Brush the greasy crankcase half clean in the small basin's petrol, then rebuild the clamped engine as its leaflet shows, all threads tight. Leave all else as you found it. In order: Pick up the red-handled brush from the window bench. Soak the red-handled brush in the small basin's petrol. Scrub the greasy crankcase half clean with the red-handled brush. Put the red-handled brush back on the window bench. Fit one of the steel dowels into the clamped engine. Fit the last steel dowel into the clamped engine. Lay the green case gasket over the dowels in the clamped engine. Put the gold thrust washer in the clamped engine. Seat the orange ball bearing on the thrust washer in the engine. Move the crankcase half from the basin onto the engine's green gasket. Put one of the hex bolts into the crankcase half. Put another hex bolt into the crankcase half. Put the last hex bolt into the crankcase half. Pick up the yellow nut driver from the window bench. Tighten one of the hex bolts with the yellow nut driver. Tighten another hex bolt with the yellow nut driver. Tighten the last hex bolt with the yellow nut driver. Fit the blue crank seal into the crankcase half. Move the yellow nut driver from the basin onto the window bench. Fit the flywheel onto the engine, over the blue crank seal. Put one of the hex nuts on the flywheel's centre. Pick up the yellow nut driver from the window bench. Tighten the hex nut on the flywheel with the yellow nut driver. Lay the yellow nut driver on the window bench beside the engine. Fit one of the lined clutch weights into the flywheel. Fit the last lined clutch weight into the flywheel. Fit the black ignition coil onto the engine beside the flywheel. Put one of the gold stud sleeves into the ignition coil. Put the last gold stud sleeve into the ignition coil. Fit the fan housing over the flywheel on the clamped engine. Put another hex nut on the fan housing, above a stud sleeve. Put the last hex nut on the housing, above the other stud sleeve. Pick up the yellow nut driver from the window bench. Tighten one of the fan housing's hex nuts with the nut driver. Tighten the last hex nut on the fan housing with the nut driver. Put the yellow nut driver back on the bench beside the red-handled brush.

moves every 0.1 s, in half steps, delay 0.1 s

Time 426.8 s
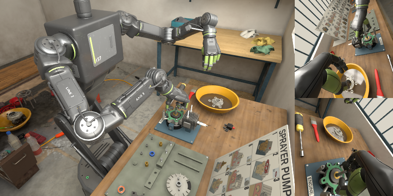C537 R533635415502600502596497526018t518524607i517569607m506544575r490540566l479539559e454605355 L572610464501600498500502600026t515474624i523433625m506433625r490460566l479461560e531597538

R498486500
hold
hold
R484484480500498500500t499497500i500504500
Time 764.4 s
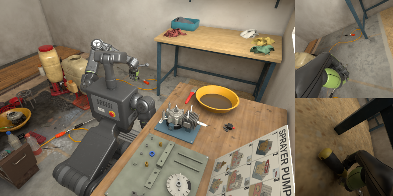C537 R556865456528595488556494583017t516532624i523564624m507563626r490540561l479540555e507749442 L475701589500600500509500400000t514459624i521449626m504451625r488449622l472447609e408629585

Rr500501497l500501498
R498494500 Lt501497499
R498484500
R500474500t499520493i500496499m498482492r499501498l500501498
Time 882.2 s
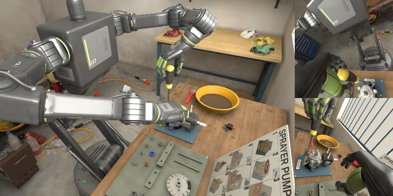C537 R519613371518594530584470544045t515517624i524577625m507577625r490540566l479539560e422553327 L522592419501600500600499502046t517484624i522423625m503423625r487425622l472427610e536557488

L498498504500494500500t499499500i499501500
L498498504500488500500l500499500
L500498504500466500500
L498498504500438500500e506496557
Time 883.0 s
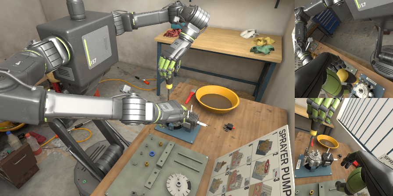C537 R520613371518594530584470544045t515517624i524577625m507577625r490540566l479539560e422553327 L522593419501600501579499561047t515484624i521423625m504422625r487422622l473420609e537555504

L496498500498406500500
L496498500498414500500e478442542
L498496500498418500500
L498496500500420500500
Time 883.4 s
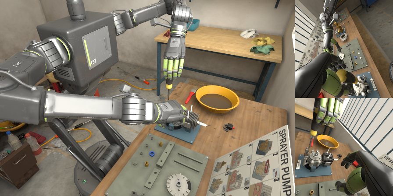C537 R519613371518594530584470544045t515517624i524577625m507577625r490540566l479539560e422553327 L522593419500600500521500598047t515484624i521423625m504423625r487422622l473420609e533546517

L498498500500420502500e477438488
L498500500500420500500
L498498502500418500500
L500498500500414500500
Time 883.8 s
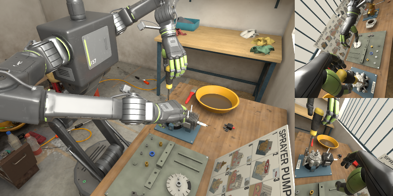C537 R520613371518594530584470544045t515517624i524577625m507577625r490540566l479539560e422553327 L522593418500600500461500592047t515484624i521423625m504423625r487422622l473420609e528532516

L500498500500406500500e476448421
L500498500502402500500
L502496500502402498500
L502498502502400498500e464470402
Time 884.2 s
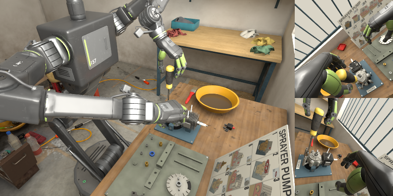C537 R520613371518594530584470544045t515517624i524577625m507577625r490540566l479539560e422553327 L522593418500600499411500546047t515484624i521423625m504423625r487422622l473420609e523521500

L500498502500400500500
L500498502500400500500
L500500504502400500500e474504421
L500500504502402500500
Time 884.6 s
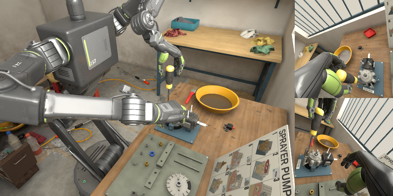C537 R519613371518594530584470544045t515517624i524577625m507577625r490540566l479539560e422553327 L523592418501600499404501472047t515484624i521423625m504423625r487422622l473420609e516517481

L500498504500402500500
L500498504500412500500
L498498504500428500500
L498498504500452500500
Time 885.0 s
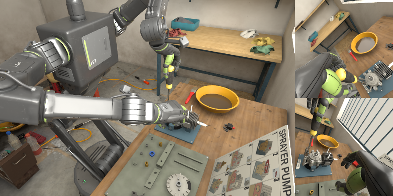C537 R519613371518594530584470544045t515517624i524577625m507577625r490540566l479539560e422553327 L523592418501600500447500415047t515484624i521423625m504423625r487422622l473420609e513521468

L500498504500480500500
hold
hold
hold
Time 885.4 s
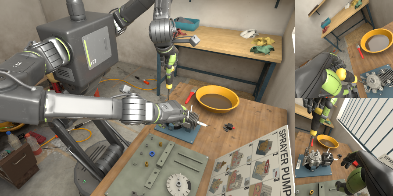C537 R519613371518594530584470544045t515517624i524577625m507577625r490540566l479539560e422553327 L523592418501600500467500406047t515484624i521423625m504423625r487422622l473420609e513523466

Lt500495500i500504500m500505500r500505500l500506500
L500498502500506500500
L500498502500534502500i500504500m500505500r500505500l500505500
L500498504500564502500t500497500i500504500m500505500r500505500l500505500e498480524
L497498506500584500500t499497500i500504500m500505500r500505500l500505500
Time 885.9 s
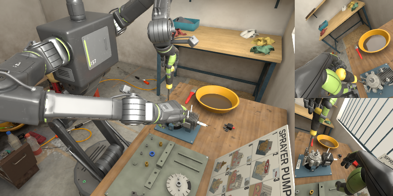C537 R520613371518594530584470544045t515517624i524577625m507577625r490540566l479539560e422553327 L523593418500600500456500410038t516480624i521427625m504428625r487427622l472426609e514522467

L498498504500596500500t499497500i500504500m500505500r500505500l500505500
L498498504500600500500t500496500i500504500m500505500r500505500l500505500e518486560
L498498504500598500500t500496500i500504500m500505500r500505500l500505500
L496498504500598502500t500501500i500504500m500500499r500505500l500505500e526500577
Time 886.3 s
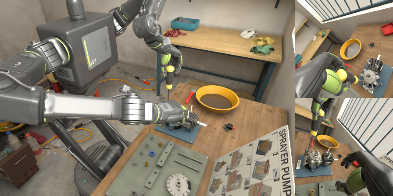C537 R519613371518594530584470544045t515517624i524577625m507577625r490540566l479539560e422553327 L523593418501600501409501460029t515477624i521432625m504433626r487433622l472433609e515518478

L496500504500598502500i500502500m500499499r500506500l500505500
L496500504500598502500t501483496i500506498m500505498r500503500l500501500
L497500506500598502500t503466488i500514495m501510497e532536596
L497498506498600502500t504458481i499520492m501514495
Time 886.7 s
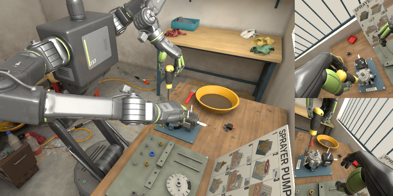C537 R519613371518594530584470544045t515517624i524577625m507577625r490540566l479539560e422553327 L522593418501600501406500534027t516476624i521435625m504433625r487440622l472438609e522520496

L497498506498598502500t503462483i499519493m501516494e525552587
L497498506498590500500t503463483i499520492m501518493l500501500
L498498504500582502500
L500498504500578502500
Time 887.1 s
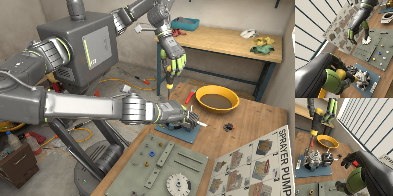C537 R520613371518594530584470544045t515517624i524577625m507577625r490540566l479539560e422553327 L522593419502600500453500588022t517471623i522436625m503432626r487440622l472437609e527530515

L500496502500578502500e530580517
L500496504500580500500e532590499
L501498506500586500500
L499498506500590500500
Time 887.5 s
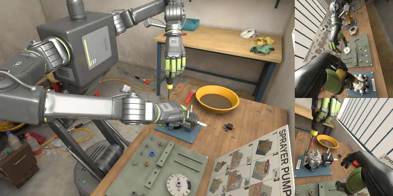C537 R520613371518594530584470544045t515517624i524577625m507577625r490540566l479539560e422553327 L522593419502600500511499599022t517471623i522437624m503432626r487440622l472438609e533546518

L500498504502594500500
L500498504502598500500e513528429
L500498504500600500500t502464483i498519493m502519492
L500496504500598500500
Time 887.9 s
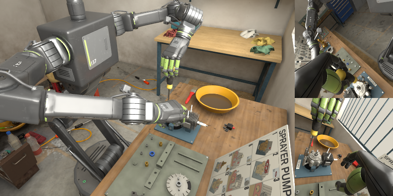C537 R520613371518594530584470544045t515517624i524577625m507577625r490540566l479539560e422553327 L522593420501600500573499568022t517471623i522437624m503432626r487440622l472438609e537556508

L500496502502586500500e496504417
L500498502502568498500
L500498504500542498500
Lt500468487i498516494m501518493
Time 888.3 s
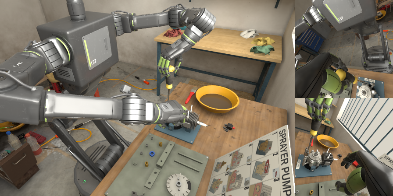C537 R520613371518594530584470544045t515517624i524577625m507577625r490540566l479539560e422553327 L523593420501600500600499510022t517471623i522437625m504432626r487440622l472438609e537558491

Lt499475491i499512496m501516494
Li499512496
hold
Lt500477492i499510497m501514495
